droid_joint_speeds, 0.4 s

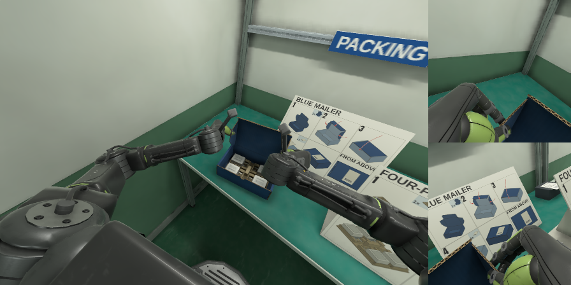R joints 66 17 -84 105 9 -106 158, 556 -38 190, 70 30 -65, 40 -92 0, 0, tips 18 34 123, 24 50 125, 5 46 122, -10 42 56, -22 42 51. L joints 43 43 -53 116 6 -80 130, 573 195 190, 64 -41 -65, -55 -83 -1, 0, tips 18 -38 124, 17 -51 125, 6 -45 63, -10 -42 56, -22 -42 51. Torso joints 456. Base. Camera 97 38 627, 63 31 -71, 45 -89 0

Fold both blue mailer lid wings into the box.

[0.00, -0.15, 0.02, -0.15, -0.02, -0.08, 0.02, 1.00, 0.000, 0.000, 0.000, -0.001, 0.000, 0.000, -0.001, 0.003, 0.003, 0.001, 0.003, -0.003, 0.000, 0.000, 0.000, 0.01, -0.15, -0.03, -0.03, -0.13, -0.17, 0.05, 1.00, -0.005, 0.002, 0.000, 0.000, 0.000, 0.000, 0.000, 0.000, 0.000, -0.002, -0.002, 0.000, 0.000, 0.000, 0.000, 0.000, 0.000, 0.000, 0.000]
